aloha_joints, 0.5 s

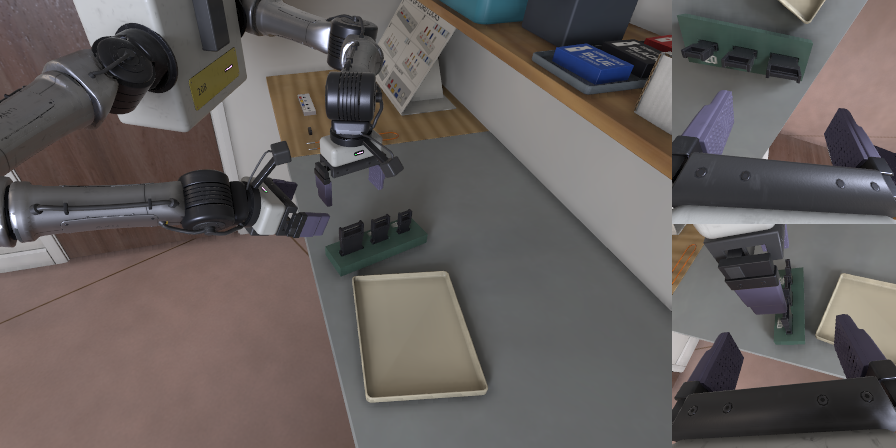R joints 44 94 -60 132 116 -17 -39, 410 -314 192, 55 68 -47, 78 -63 0, 94. L joints 85 -18 -82 63 82 -96 34, 471 -227 184, 1 -1 -100, -72 -69 0, 94. Torso joints 271. Camera 633 -827 642, -23 72 -66, 96 29 -2
[1.491, -0.317, -1.433, 1.100, 1.424, -1.675, 0.598, 1.00, 0.763, 1.637, -1.053, 2.298, 2.019, -0.305, -0.676, 1.00, 0.271]

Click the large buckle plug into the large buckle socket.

done
